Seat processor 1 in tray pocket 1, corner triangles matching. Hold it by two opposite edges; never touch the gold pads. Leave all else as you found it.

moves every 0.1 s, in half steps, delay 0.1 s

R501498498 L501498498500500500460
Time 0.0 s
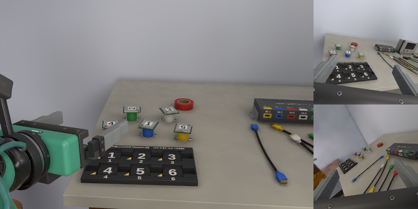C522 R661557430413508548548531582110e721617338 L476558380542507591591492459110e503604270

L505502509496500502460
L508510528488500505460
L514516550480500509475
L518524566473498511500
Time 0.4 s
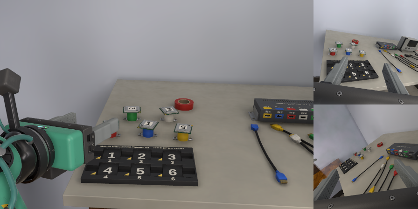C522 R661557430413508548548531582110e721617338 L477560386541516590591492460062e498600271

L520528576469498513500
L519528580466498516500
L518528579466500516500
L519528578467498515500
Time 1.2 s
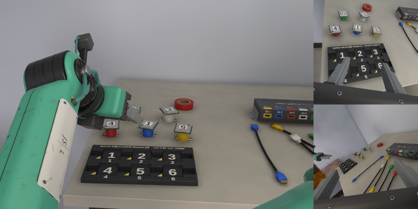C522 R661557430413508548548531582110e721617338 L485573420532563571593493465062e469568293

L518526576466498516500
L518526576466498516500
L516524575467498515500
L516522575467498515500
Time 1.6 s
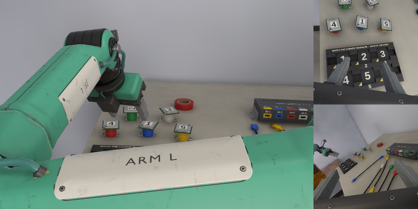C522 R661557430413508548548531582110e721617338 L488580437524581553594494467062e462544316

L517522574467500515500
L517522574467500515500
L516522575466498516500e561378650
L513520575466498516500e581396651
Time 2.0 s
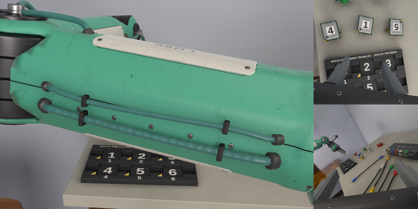C522 R661557430413508548548531582110e721617338 L492586454514594531595496469062e469518346

R503498497 L513516575469498516500e598420652
L516518572469498516500e612450651
L517522568470498514500e619480639
L514530558474500513500e618506625
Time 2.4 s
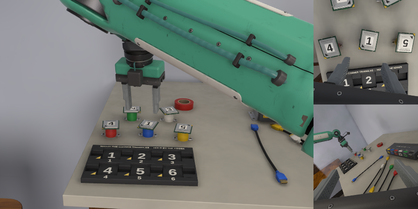C522 R661557430413508548548531582110e721617337 L495591470504600508596499471062e491506376

L512532539484500507500e599508591
L506526518493500505500e568502556
L500514503e537498528
hold
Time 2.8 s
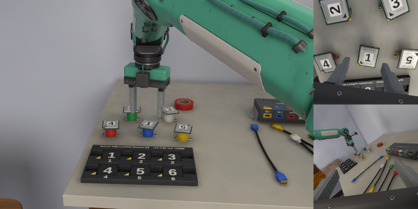C522 R661557430413508548548531582110e721617337 L496597475500600500596500471062e506506389

hold
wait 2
L503498497
L502496494
L502494494
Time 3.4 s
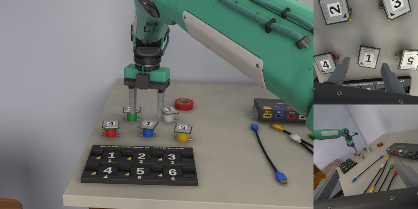C522 R661557430413508548548531582110e721617337 L496597475500600500596500471062e506506389

hold
hold
hold
R503502497 L503500497
R503512497e499514502 L503510497e505520504
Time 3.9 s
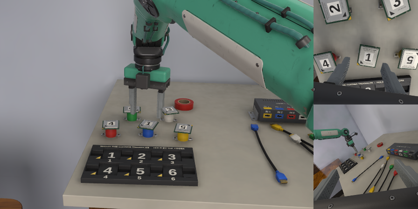C522 R661557430413508548548531582110e721617337 L496597475500600500596500471062e506506388

R503522497e499524504 L501520496e505530504
R501522498e499526504 L500520497e505532504
R501510498 L501508498
hold
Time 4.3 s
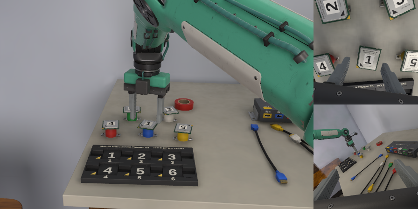C522 R661562430413508548548531582110e721621337 L496601475500600500596500471062e506510388

hold
hold
R501498498 L501498498
L503498500
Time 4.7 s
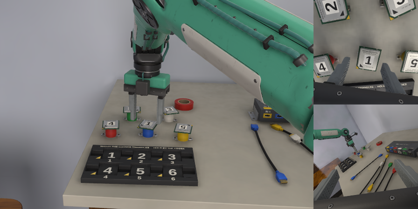C522 R661562430413508548548531582110e721621337 L496601475500600500596500471062e506510388

L507504501e515506513
L512512502e526504519
L509514502e532502521
L504510501e530500520
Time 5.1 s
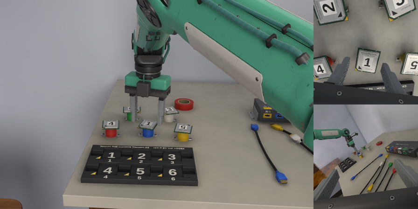C522 R661562430413508548548531582110e721621338 L498603475500600500596500471062e509510391

L501506498e523502516
L501502498e517504511
L501500496e509506508
Le505506507
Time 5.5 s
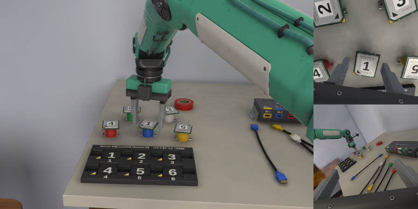C522 R661562430413508548548531582110e721621338 L498605476500600500596500471062e512509392

hold
L501496498500500500476
L501498498
hold
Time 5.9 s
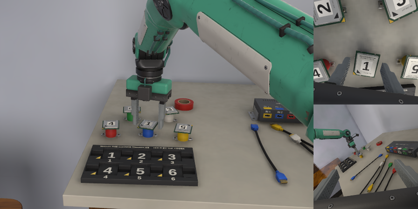C522 R661561430413508548548531582110e721621337 L498605476500600500596500471044e513509393

hold
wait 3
L501480493500498500500e494498495
L496466486500496500500e481488485
L479468465500490500500e469478472
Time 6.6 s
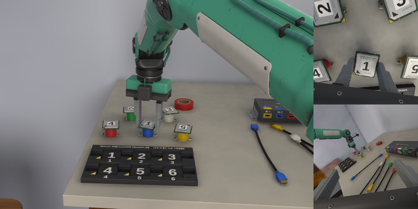C522 R661562430413508548548531582110e721621338 L497603475500600500596500472044e510507390

L463484438500486500500
L449496420501482498500
L444498413500478500500
L444500413500476500500
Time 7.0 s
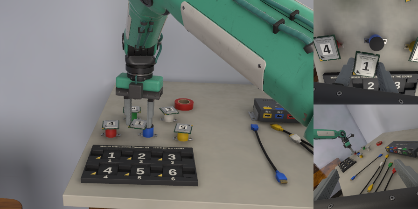C522 R661561430413508548548531582110e721621337 L489601462501600500598500482044e500499379

L447502416500478500500
L456512428498482499500
L468522448497488500500
L483526470499494502500
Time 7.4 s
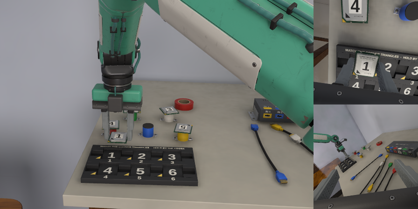C522 R661561429413508548548531582110e721621337 L478603447501600500600499497044e492496369

L496522486
L501512496
hold
hold
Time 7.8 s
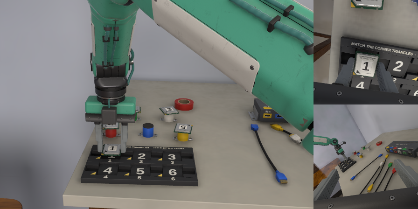C522 R661562430413508548548531582110e721621337 L477607444500600500600500499044e492498370

hold
L501496498500498500500
hold
L501498498
L501500498503500500500
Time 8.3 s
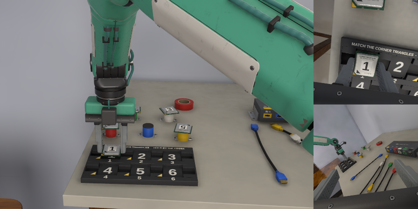C522 R661562430413508548548531582110e721621337 L476607444500600500600500500044e492498370

L501502498
L501502498
L501500498
hold
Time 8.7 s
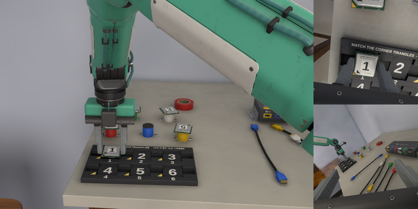C522 R661561430413508548548531582110e721621337 L476608444501600501600499499044e491498370

hold
L500500497
L500504497499500502500
L501504496
L503502497
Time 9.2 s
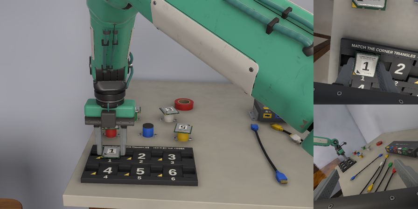C522 R661561430413508548548531582110e721621337 L476609444500600500600500499044e492499370

L503502497
L503504497
L501504498
L501502498
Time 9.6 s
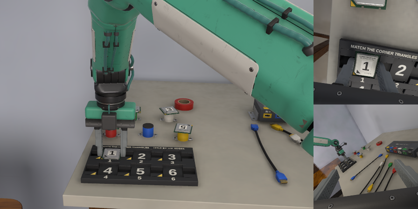C522 R661562430413508548548531582110e721621337 L476611444500600500600500499044e492499371

hold
hold
L500500497
L500498497500500500512
hold
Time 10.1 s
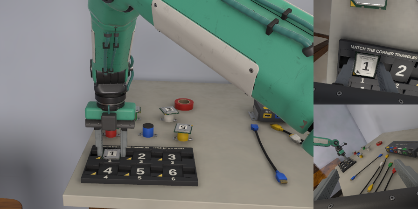C522 R661562430413508548548531582110e721621337 L476611444500600500600500499052e491500371

hold
L503496497
L504492498
L501478498
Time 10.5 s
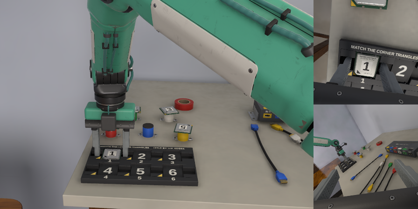C522 R661561430413508548548531582110e721621337 L476611444500600500600500499056e492499371

L501462498500500500540
L501448498500500500540
L503440497500500500539
L503434497
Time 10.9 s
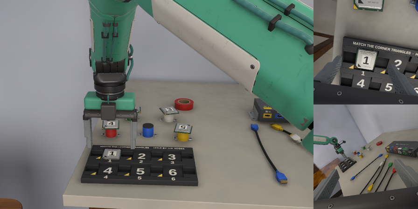C522 R661561430413508548548531582110e721621337 L476601444500600500600500499110e492495367

L501432498
L501446498
L501464498
L503482497
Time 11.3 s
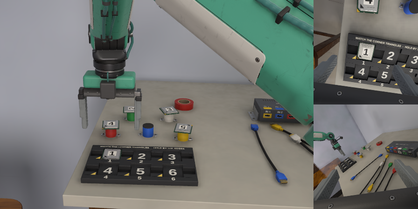C522 R661562430413508548548531582110e721621337 L476591444500600500600500499110e492490364

hold
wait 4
L503498500
hold
hold
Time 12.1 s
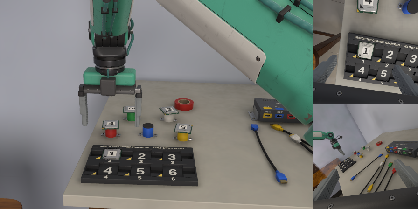C522 R661561430413508548548531582110e721621337 L477590444500600500600500499110e492489364

hold
hold
hold
hold
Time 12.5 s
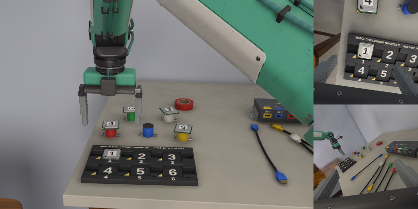C522 R661561430413508548548531582110e721621337 L477590444500600500600500499110e492489364

hold
hold
hold
hold
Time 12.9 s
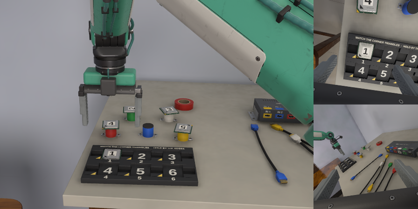C522 R661562430413508548548531582110e721621337 L477590444500600500600500499110e492489364

done
